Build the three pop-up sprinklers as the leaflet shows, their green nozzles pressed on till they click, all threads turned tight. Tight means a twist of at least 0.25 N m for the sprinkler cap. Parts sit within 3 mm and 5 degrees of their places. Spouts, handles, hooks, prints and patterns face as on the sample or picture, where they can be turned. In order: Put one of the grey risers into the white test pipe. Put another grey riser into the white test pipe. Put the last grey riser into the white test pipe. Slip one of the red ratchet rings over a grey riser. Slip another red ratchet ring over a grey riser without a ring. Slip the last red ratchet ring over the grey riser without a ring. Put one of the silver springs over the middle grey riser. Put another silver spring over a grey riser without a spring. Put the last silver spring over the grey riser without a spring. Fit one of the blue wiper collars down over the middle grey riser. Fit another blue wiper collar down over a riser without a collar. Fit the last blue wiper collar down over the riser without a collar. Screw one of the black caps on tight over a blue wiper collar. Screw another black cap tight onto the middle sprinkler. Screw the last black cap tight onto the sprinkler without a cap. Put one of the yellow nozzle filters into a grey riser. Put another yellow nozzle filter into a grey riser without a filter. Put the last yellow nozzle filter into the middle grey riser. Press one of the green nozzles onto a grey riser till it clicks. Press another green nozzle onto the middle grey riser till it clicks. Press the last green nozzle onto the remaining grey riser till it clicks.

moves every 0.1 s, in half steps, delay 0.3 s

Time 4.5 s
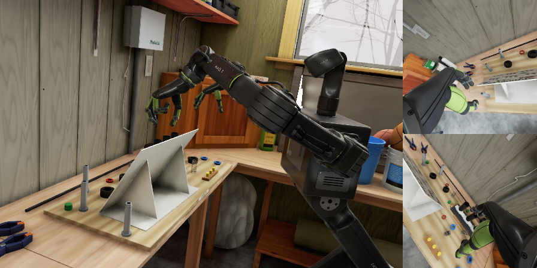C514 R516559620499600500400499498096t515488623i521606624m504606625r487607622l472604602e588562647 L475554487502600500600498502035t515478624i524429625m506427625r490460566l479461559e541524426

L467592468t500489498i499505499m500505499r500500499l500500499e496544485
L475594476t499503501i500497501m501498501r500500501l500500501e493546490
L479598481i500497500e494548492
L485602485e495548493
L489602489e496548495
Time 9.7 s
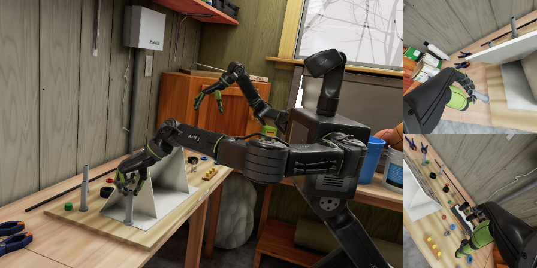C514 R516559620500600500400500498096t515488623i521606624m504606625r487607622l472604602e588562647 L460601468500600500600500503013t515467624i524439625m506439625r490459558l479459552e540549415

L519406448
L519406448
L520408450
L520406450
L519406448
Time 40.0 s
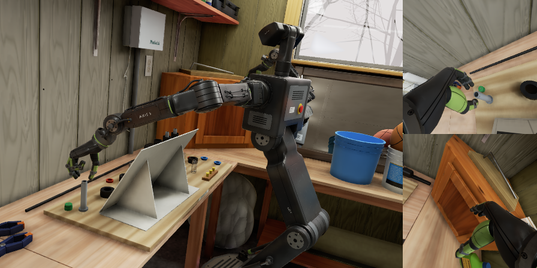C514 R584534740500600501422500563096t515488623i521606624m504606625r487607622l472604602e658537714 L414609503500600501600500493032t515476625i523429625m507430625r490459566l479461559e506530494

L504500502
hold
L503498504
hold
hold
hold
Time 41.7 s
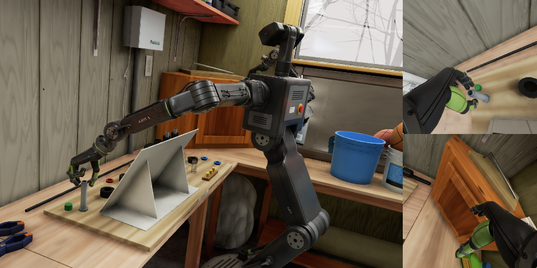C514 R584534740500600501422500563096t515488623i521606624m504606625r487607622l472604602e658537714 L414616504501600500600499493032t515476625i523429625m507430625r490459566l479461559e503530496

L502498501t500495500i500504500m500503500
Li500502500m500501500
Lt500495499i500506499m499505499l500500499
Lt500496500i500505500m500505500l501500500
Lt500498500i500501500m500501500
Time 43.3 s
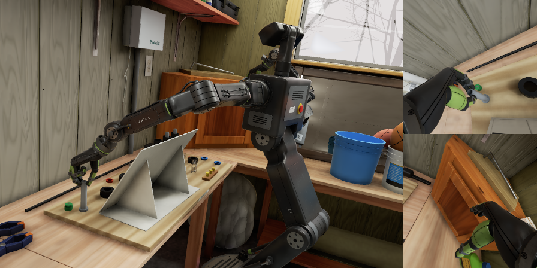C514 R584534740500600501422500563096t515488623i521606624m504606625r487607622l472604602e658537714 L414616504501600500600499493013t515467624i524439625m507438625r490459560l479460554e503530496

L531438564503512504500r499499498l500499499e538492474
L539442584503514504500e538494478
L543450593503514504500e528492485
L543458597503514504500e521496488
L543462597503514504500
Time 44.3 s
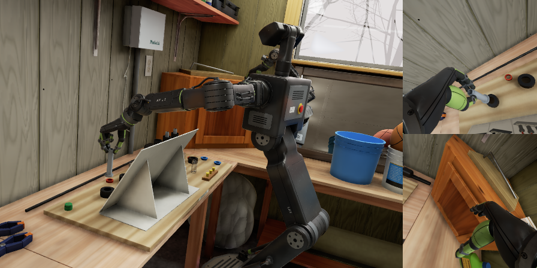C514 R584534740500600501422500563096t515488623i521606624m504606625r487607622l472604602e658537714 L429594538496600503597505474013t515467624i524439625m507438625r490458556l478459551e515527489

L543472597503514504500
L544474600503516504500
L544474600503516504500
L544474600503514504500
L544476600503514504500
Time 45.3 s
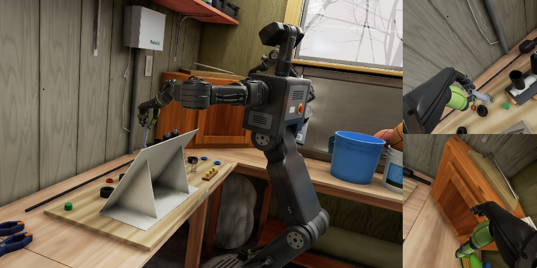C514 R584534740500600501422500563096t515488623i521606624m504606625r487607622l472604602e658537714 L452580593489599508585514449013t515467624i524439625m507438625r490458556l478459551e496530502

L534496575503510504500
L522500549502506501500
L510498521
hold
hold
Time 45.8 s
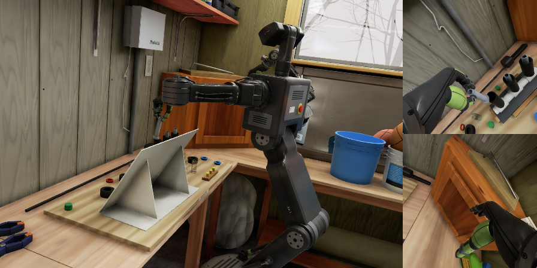C514 R584534740500600500422500563096t515488623i521606624m504606625r487607622l472604602e658537714 L463577618486599510578517439013t515467624i524439625m507438625r490458556l478459551e481532521

hold
hold
hold
L500500496
hold
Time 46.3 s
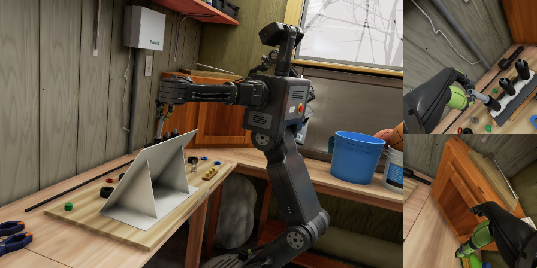C514 R584534740500600500422500563096t515488623i521606624m504606625r487607622l472604602e658537714 L464577621487598511577517438013t515467624i524439625m507438625r490458556l478459551e479532524

L500498496
hold
hold
hold
L504502497504500502500
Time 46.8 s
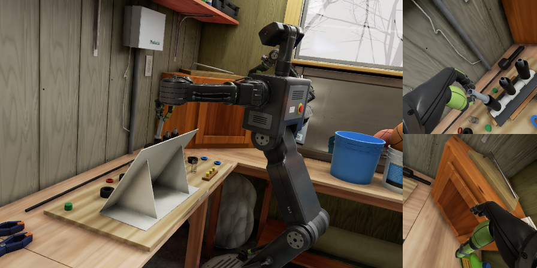C514 R584534740500600500422500563096t515488623i521606624m504606625r487607622l472604602e658537714 L464577621487598511577517438013t515467624i524439625m507438625r490458556l478459551e479532524

L504506496505502503500
L504508496
L502508496502500501500
L502506496
L503504495
L503502495
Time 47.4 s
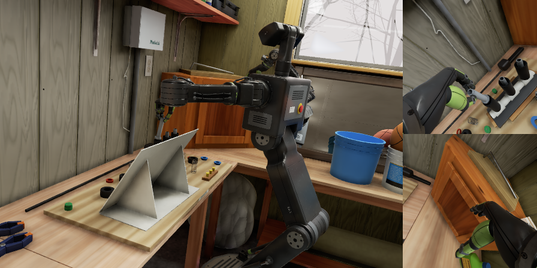C514 R584534740500600500422500563096t515488623i521606624m504606625r487607622l472604602e658537714 L464578621486598513576520438013t515467624i524439625m507438625r490458556l478459551e480533522

L505502494
L505502494
L502504496
L500506500
L497506501499500497500
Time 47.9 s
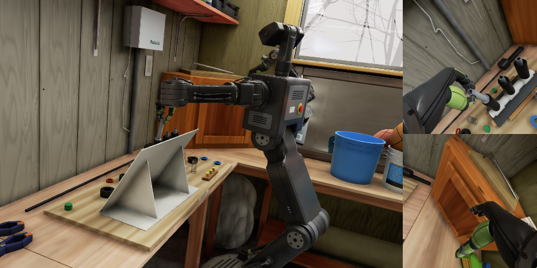C514 R584534740500600500422500563096t515488623i521606624m504606625r487607622l472604602e658537714 L465580620485598514576520438013t515467624i524439625m507438625r490458556l478459551e480534522

L496506503497500496500
L496504503497500496500
hold
hold
hold
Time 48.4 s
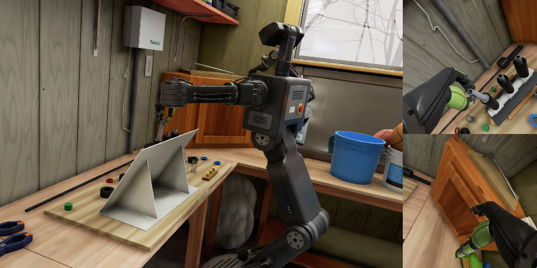C514 R584534740500600500422500563096t515488623i521606624m504606625r487607622l472604602e658537714 L464582620487598513577518438013t515467624i524439625m507438625r490458556l478459551e480534522

hold
L496506504496500494500
L488514510490500488500
L483526512487500485500
L483536512488500483500
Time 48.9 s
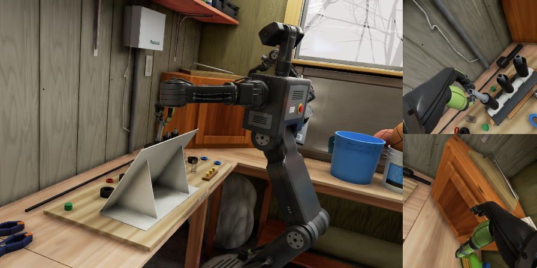C514 R584534740500600500422500563096t515488623i521606624m504606625r487607622l472604602e658537714 L464582621488599512577516438013t515467624i524439625m507438625r490458556l478459551e480534523

L490546506492500489500e490504524
L497550501
L502544496500500500500
L502538496
L501526498
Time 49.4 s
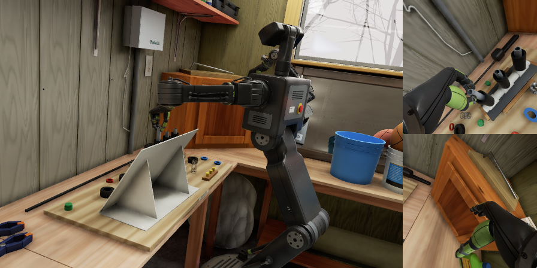C514 R584534740500600500422500563096t515488623i521606624m504606625r487607622l472604602e658537714 L461592623500600502578501437013t515467624i524439625m507438625r490458556l478459551e477535530

L501516498t500494498m500503499r500499500
L499506497t500498500i500501500m500501500
Lt500501500i500499500m500499500r500501500
Lt500503500i500496500m500497500r500501500
Lt500505500i500495500m500495500
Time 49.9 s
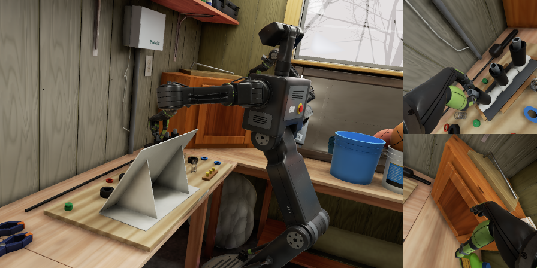C514 R584534740500600500422500563096t515488623i521606624m504606625r487607622l472604602e658537714 L461600623500600502578501437013t515467624i524439625m507438625r490458556l478459551e476538531

L501498498t500506500i500494500m500494500r500501502l500501502
Lm500497500r500501506l500502505
Lt500502500i500498500l500501504
hold
Lr500500502l501500502
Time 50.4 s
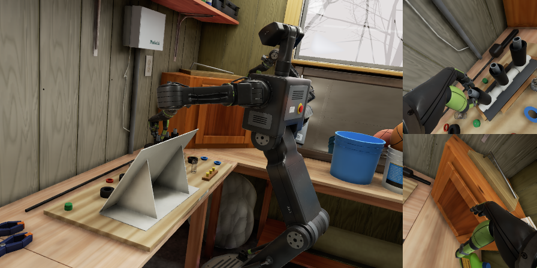C514 R584534740500600500422500563096t515488623i521606624m504606625r487607622l472604602e658537714 L461601623500600502578501437025t515473624i524433626m507432625r490459558l478460553e476538531

Lr500500502
Lr500500502
Lr500500502l500500502
L501494498t500506500i500495500m500494500r500500502
L503470499500502500500
L506446505500506500500
L522440524500518500500
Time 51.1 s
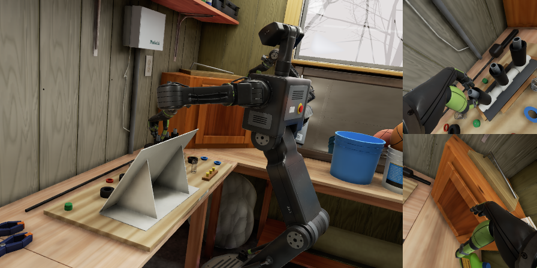C514 R584534740500600500422500563096t515488623i521606624m504606625r487607622l472604602e658537714 L461600623500600502578501437027t515474624i524432626m507432625r490460565l479461558e476538531

L538448546499532502500
L548464560499538502500
L554480567500538500500e482490554
L557494569500538500500
L558504567500538500500
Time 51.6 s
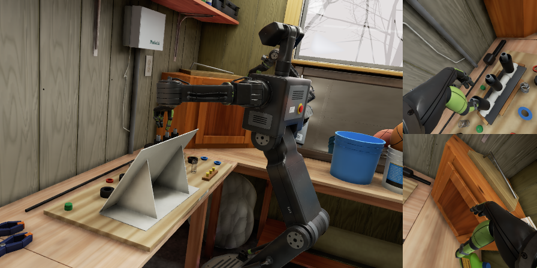C514 R584534740500600500422500563096t515488623i521606624m504606625r487607622l472604602e658537714 L466588631500600502566502425038t515480624i524427626m507426625r490460566l478461559e475535533

L556514566500538500500
L553520564500538500500
L554530563500538500500e496512567
L550536561500538500500e498510566
L548542557500538500500
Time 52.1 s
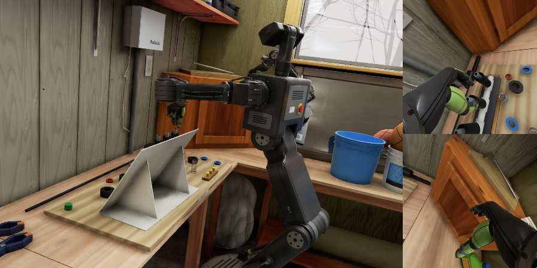C514 R584534740500600500422500563096t515488623i521606624m504606625r487607622l472604602e658537714 L482589650500600501535501406038t515480624i524427626m507426625r490460566l478461559e471535550

L545550554500538500500
L540558549500538500500
L536564545502538501500
L531572536502538501500
L526576529500538500500
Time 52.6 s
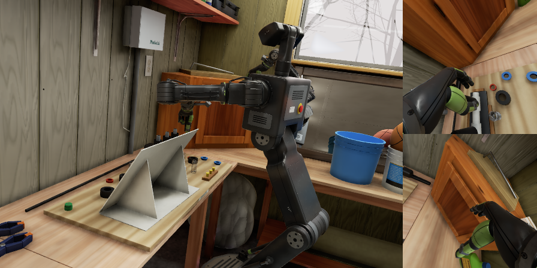C514 R584534740500600500422500563096t515488623i521606624m504606625r487607622l472604602e658537714 L495601666501600500499500400038t515480624i524427626m507426625r490460566l478461559e471540568

L518580522500538500500
L513582515500536500500
L505572507502530501500
L503556504502524501500
L500530500502514501500
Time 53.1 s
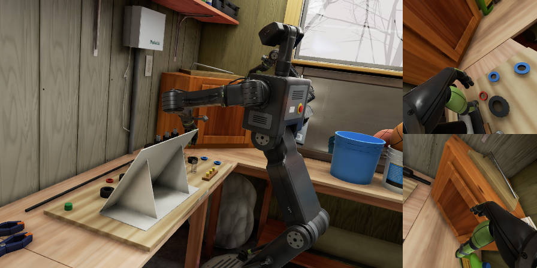C514 R584534740500600500422500563096t515488623i521606624m504606625r487607622l472604602e658537714 L502622675501600499464499407038t515480624i524427626m507426625r490460566l478461559e476550582

L501508498
hold
hold
hold
hold
L499496497
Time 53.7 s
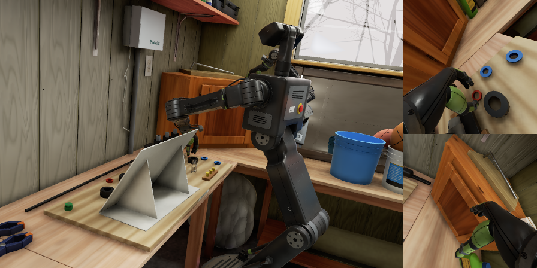C514 R584534740500600500422500563096t515488623i521606624m504606625r487607622l472604602e658537714 L502633676501600500451500413038t515480624i524427626m507426625r490460566l478461559e481559586

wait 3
L500500496
L500504496498500499500
L499508497
L501510498
L501510498
L501510498
L501508498
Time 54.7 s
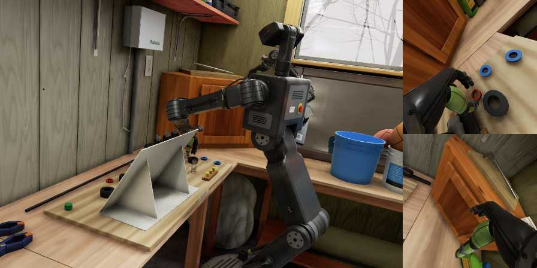C514 R584534740500600500422500563096t515488623i521606624m504606625r487607622l472604602e658537714 L502633676501600499451500413038t515480624i524427626m507426625r490460566l478461559e481560586

L501508498e502500505
L499508497
L499508497
L501510498
L501510498
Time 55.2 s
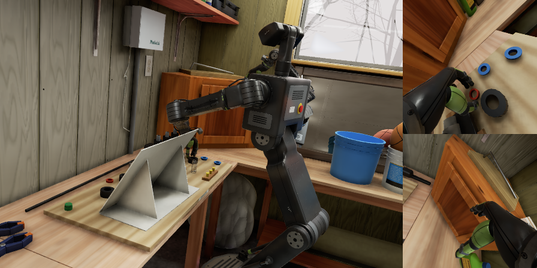C514 R584534740500600500422500563096t515488623i521606624m504606625r487607622l472604602e658537714 L502637676501600499451500413038t515480624i524427626m507426625r490460566l478461559e482561587

hold
L500498496
Lt500499500i500498500
hold
hold
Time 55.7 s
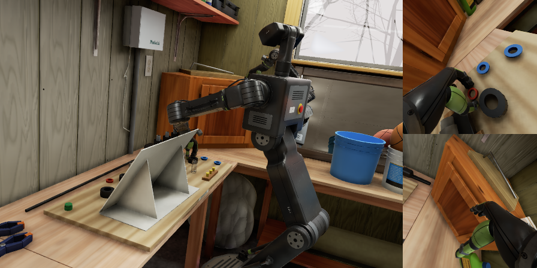C514 R584534740500600500422499563096t515488623i521606624m504606625r487607622l472604602e658537714 L502639676501600499451500413038t515480624i524428625m507426625r490460566l478461559e482562588

hold
hold
Lt500495500i500510500m500510500
hold
Li500506500m500505500
Lt500499500i500504500
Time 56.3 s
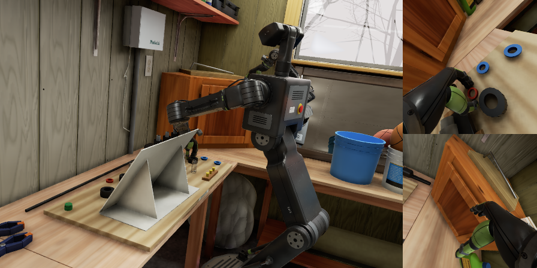C514 R584534740500600500422500563096t515488623i521606624m504606625r487607622l472604602e658537714 L502639676501600499451500413038t515480624i524426625m507426625r490460566l478461559e482562587

Lt500497499i500501499m500501499r500500499
Lr500500498l501500498
Lt501496499i499502499m500503499r500500497
Lm500502500l500500498
Lr500500498l500500498
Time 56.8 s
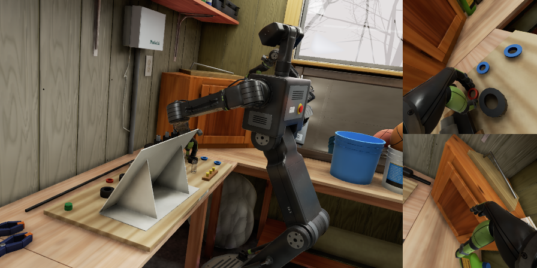C514 R584534740500600500422500563096t515488623i521606624m504606625r487607622l472604602e658537714 L502639676501600499451500413027t515476624i524435626m507433625r490460566l478461559e482562587

Lt500497500i500502500
hold
L501486498
L499464497500498500500
L496438496502492501500
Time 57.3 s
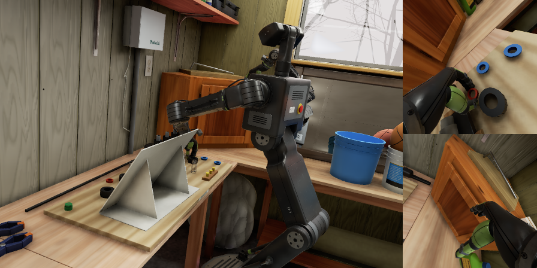C514 R584534740500600500422500563096t515488623i521606624m504606625r487607622l472604602e658537714 L502639676501600499451500413026t515476624i524435625m507434625r490460562l479461556e482562587

L492418494502482501500
L487406491500474500500e472438479
L480404490500470500500e475434479
L475408488500470500500e479440479
L469410487498472499500
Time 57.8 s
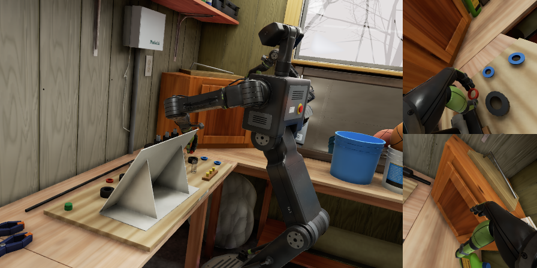C514 R584534740500600500422500563096t515488623i521606624m504606625r487607622l472604602e658537714 L501627676501600500457500410026t515476624i524435625m507434625r490460562l479461556e478555584

L461412485499472497500
L453414481501472498500
L445426477500472500500
L435438474500472500500
L442468478500476500500e495474478
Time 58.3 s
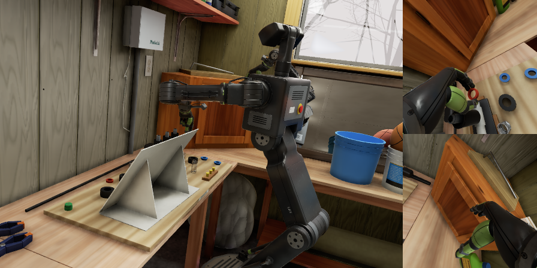C514 R584534740500600500422500563096t515488623i521606624m504606625r487607622l472604602e658537714 L493602673501600499483500401026t515476624i524435625m507434625r490460562l479461556e473539577

L459506484500480500500e498494486
L478522491500488500500
L492516494
hold
hold
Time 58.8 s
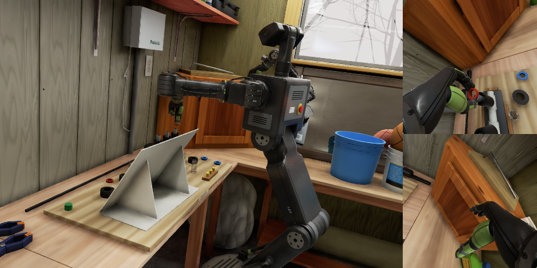C514 R584534740500600500422500563096t515488623i521606624m504606625r487607622l472604602e658537714 L479591668501600500507500400026t515476624i524435625m507434625r490460562l479461556e471533569

hold
L501500498
L500502500501500503500
L500506500
L503508499
L501510498
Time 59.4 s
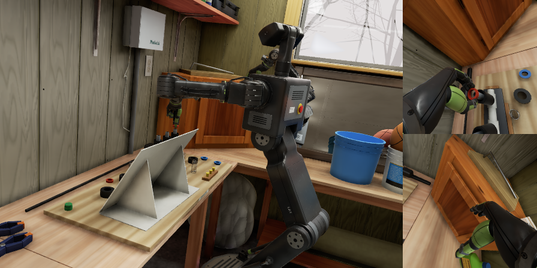C514 R584534740500600500422500563096t515488623i521606624m504606625r487607622l472604602e658537714 L478594668501600500509500400026t515476624i524435625m507434625r490460562l479461556e471534569

L499510497
L499510497
L501508498
L502508496
L502508496
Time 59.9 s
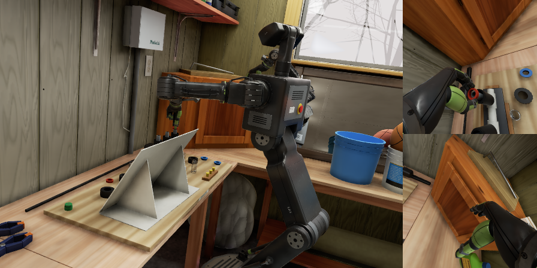C514 R584534740500600500422500563096t515488623i521606624m504606625r487607622l472604602e658537714 L477597668500600500509500400026t515476624i524435625m507434625r490460562l479461556e471535569

L502508496
L501504498t500497500i500502500m499502500r500499499
Lt500500501i500500501m500501500r500500502l500500502
Lt500499500i500501500r500500504l500500504
Lt500497500i500501500m500502500r500500502l500500502
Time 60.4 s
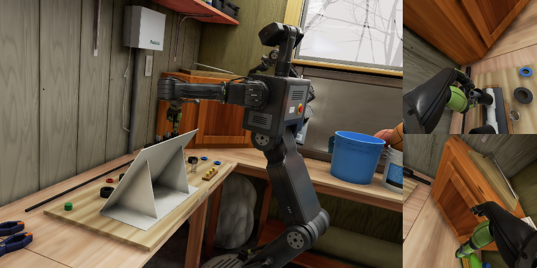C514 R584534740500600500422500563096t515488623i521606624m504606625r487607622l472604602e658537714 L478599668500600500509500400022t515473624i524437625m507436625r490460562l479461556e471537569

L500498496t500497500i500500499m500500501r500500502l500500502
Li500499500
L501498498t500504500i500494500m500494500
Lt500508500i500492501m500492500
Lt500507500i500493500
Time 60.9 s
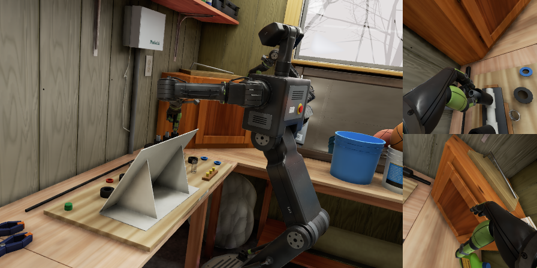C514 R584534740500600500422500563096t515488623i521606624m504606625r487607622l472604602e658537714 L478599668500600500509500400018t515470624i524438625m506437626r490460565l478461559e471537569

hold
hold
hold
hold
hold
L500472496t500503500i500498500m500498500
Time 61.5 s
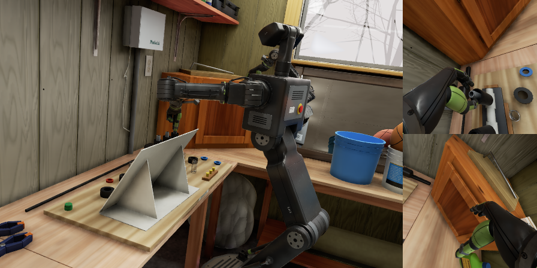C514 R584534740500600500422500563096t515488623i521606624m504606625r487607622l472604602e658537714 L478599668500600500509500400033t515477625i524429625m506429626r490460566l478461560e471537570

L500444491500498500500
L489428472500492500500t500502500
L472430448500484500500
L457452425500478500500
L450478412501478498500e503486419
L445500408501478498500e508494417
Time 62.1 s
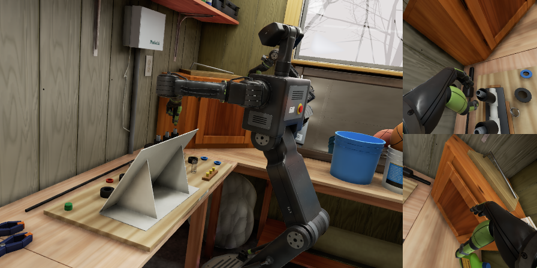C514 R584534740500600500422500563096t515488623i521606624m504606625r487607622l472604602e658537714 L476588665500600500513500401038t515480624i524427625m507427626r490460566l478461560e471533566

L447514409500476500500e511502419
L447522409500476500500
L448526412500478500500
L450530412498478499500
L450534412498476499500
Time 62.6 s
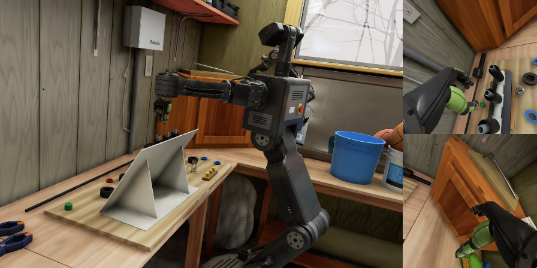C514 R584534740500600500422500563096t515488623i521606624m504606625r487607622l472604602e658537714 L462586641500600501534500406038t515480625i524427625m507427626r490460566l478461560e472530544

L450536412500476500500
L450538412500478500500
L451542415500478500500
L452544416500476500500
L452544418499476502500
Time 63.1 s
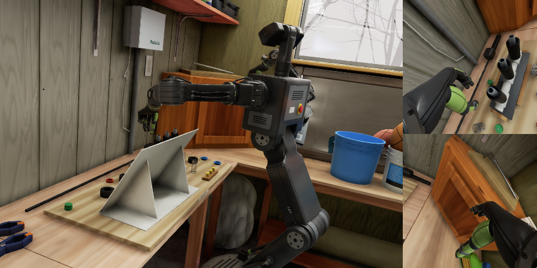C514 R584534740500600500422500563096t515488623i521606624m504606625r487607622l472604602e658537714 L448595618501600500554500416038t515480625i524427625m507427626r490460566l478461560e478533526

L451546420499476502500
L453548419500478500500e512496479
L455550420500478500500e512498484
L455552424500476500500
L458558423500476500500
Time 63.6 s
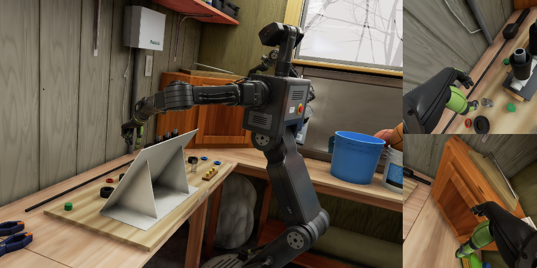C514 R584534740500600500422500563096t515488623i521606624m504606625r487607622l472604602e658537714 L435608596501600500571500430038t515480625i524427625m507427626r490460566l478461560e485535515

L459560426500478500500
L461562431500478500500
L472560448499482502500
L482550464499486502500
L492528485
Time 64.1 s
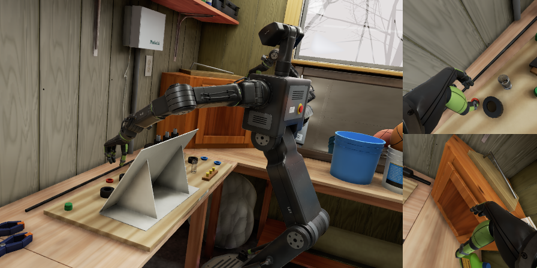C514 R584534740500600500422500563096t515488623i521606624m504606625r487607622l472604602e658537714 L423624575501600500584499446038t515480625i524427625m507427626r490460566l478461560e487537513

hold
hold
L503496499
hold
hold
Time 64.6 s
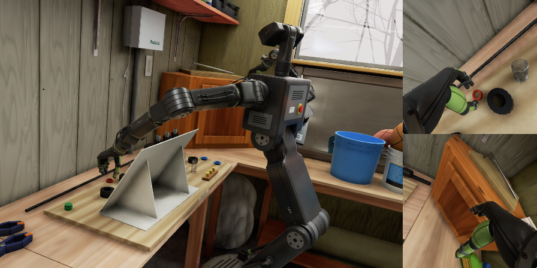C514 R584534740500600500422500563096t515488623i521606624m504606625r487607622l472604602e658537714 L419633569501600500589499453038t515480625i524427625m507427626r490460566l478461560e485540515

L502498501
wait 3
L504500500
L504504502
L504508502
L503510499
L501510498
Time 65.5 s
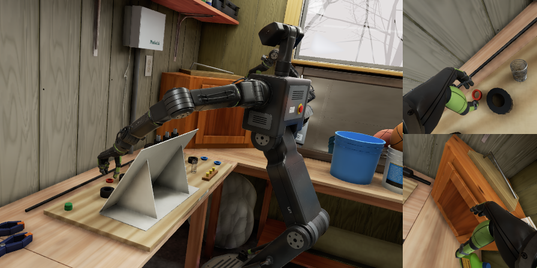C514 R584534740500600500422500563096t515488623i521606624m504606625r487607622l472604602e658537714 L419633569501600500588499453038t515480625i524427625m507427626r490460566l478461560e485540515

L501508498
L501508498
L501508498
L503510499
L502510501
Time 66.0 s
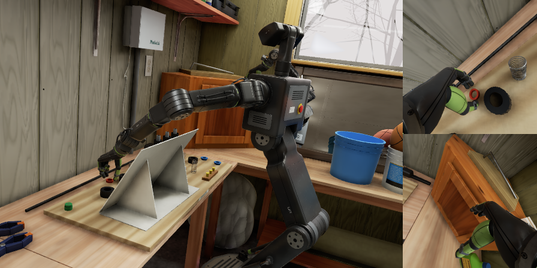C514 R584534740500600500422500563096t515488623i521606624m504606625r487607622l472604602e658537714 L419636569501600500588499453038t515480625i524427625m507427626r490460566l478461560e485542516

L500508500
L501508498
L503498499m500499500
hold
L499498497
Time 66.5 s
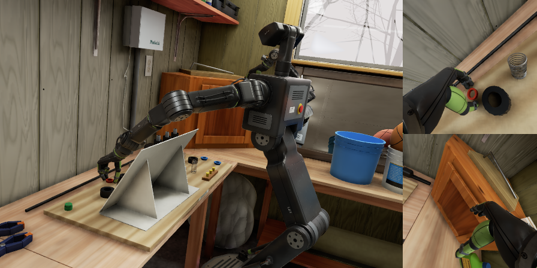C514 R584534740500600500422500563096t515488623i521606624m504606625r487607622l472604602e658537714 L419639569500600500588500453038t515480625i524427625m506428626r490460566l478461560e484543518

hold
hold
hold
Lt500494500i500509500m500505500
Li500510500
Li500505500m500506500
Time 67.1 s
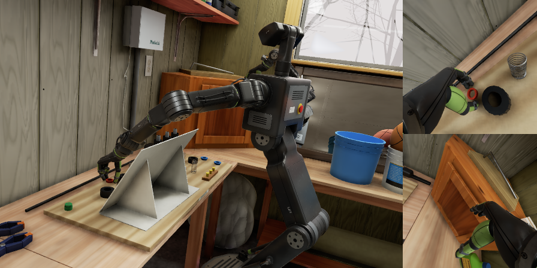C514 R584534740500600500422500563096t515488623i521606624m504606625r487607622l472604602e658537714 L419638569501600500588499453038t515480625i524427625m506427625r490460566l478461560e484543517

Lt500495500i500503500m500506500
Lt500498500
Lt500496499m500501499r500500499l501500499
Lr500500498l501500498
Lr500500497l501500497
